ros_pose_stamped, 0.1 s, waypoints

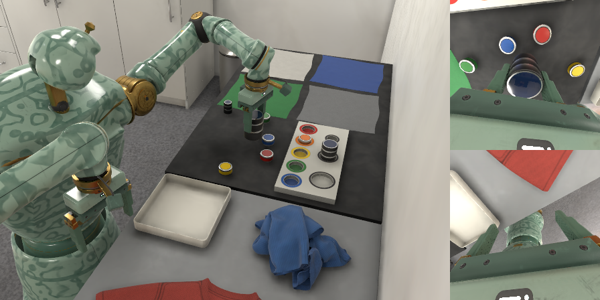R 452 -111 913, 0 0 -100, 0 -100 0, 110. L 449 437 870, -2 0 -100, 0 -100 0, 56. Base. Camera 994 -426 1553, -48 63 -61, 80 60 0
right_pose: {position: {x: 0.4517, y: -0.1113, z: 0.9129}, orientation: {x: 1.000, y: 0.000, z: 0.000, w: 0.001}}
right_gripper: {position: 0.1100}
left_pose: {position: {x: 0.4487, y: 0.4368, z: 0.8697}, orientation: {x: 1.000, y: 0.000, z: -0.008, w: 0.000}}
left_gripper: {position: 0.0557}
base: {forward: 0.0000, left: 0.0000, turn_left: 0.000}

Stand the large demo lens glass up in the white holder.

right_pose: {position: {x: 0.4517, y: -0.1118, z: 0.9135}, orientation: {x: 1.000, y: 0.000, z: 0.000, w: 0.000}}
left_pose: {position: {x: 0.5100, y: 0.4309, z: 0.8709}, orientation: {x: 1.000, y: 0.000, z: 0.000, w: 0.000}}
left_gripper: {position: 0.0528}
base: {forward: 0.0002, left: 0.0002, turn_left: 0.000}
